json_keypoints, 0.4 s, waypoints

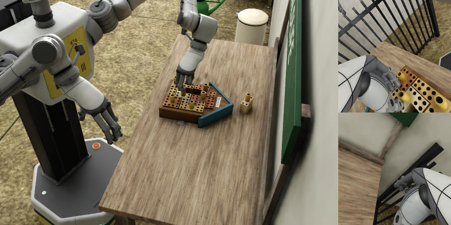R 515 -225 312, 0 0 -100, 100 0 0, 104, tips 9 -10 133, 25 112 135, 7 113 135, -11 113 131. L 480 250 111, -1 0 -100, -6 100 0, 26, tips 15 -30 135, 26 -72 136, 7 -72 135, -11 -41 68. Camera 1049 -650 994, -42 58 -70, 82 58 -1
{"right": {"points": [515.1, -224.8, 431.6, 453.0, -224.8, 311.7, 576.7, -224.8, 311.4], "thumb": [8.8, -9.9, 133.1], "index": [24.9, 112.2, 134.9], "middle": [6.5, 112.7, 135.3], "ring": [-11.4, 113.1, 131.3]}, "left": {"points": [481.2, 249.1, 231.5, 478.5, 272.5, 111.6, 481.0, 226.8, 111.4], "thumb": [15.1, -29.8, 134.7], "index": [25.6, -71.7, 135.9], "middle": [6.9, -71.9, 135.2], "ring": [-10.6, -41.0, 68.4]}}

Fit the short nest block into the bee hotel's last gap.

{"right": {"points": [515.7, -224.4, 431.5, 453.7, -224.4, 311.6, 577.4, -224.3, 311.4]}, "left": {"points": [542.4, 285.4, 233.5, 529.4, 304.9, 113.6, 552.8, 265.5, 113.4], "thumb": [15.5, -29.4, 134.7], "index": [25.6, -71.5, 135.9], "middle": [6.8, -72.1, 135.2], "ring": [-10.6, -43.0, 71.4]}}
